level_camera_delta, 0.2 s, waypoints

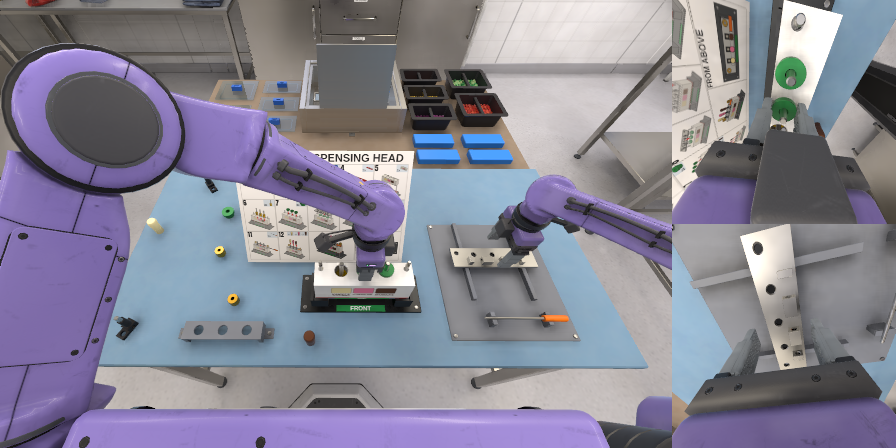R 419 627 361, 0 100 0, -1 0 -100, 72. L 62 558 276, 0 100 0, 0 0 -100, 34. Base. Head 0 55. Camera 692, 0 82 57, 100 0 0

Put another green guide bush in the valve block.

R500500500 L499510500500500500467 B500500500 E500499
